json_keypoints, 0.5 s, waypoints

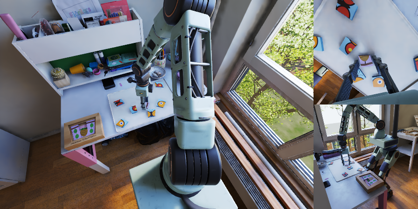R 475 -11 30, 0 1 -100, 85 -53 -1, 51. Base. Head -22 55. Camera -13 108 728, 53 -21 -82, -37 -93 0
{"arm": {"points": [475.8, -11.8, 149.8, 445.4, 7.9, 30.0, 505.4, -29.4, 29.5]}, "base": [0.0, 0.0, 0.000], "head": [-0.383, 0.960]}

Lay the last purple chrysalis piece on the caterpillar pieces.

{"arm": {"points": [474.8, -11.4, 149.8, 450.5, 4.7, 29.7, 500.3, -26.3, 29.8]}}
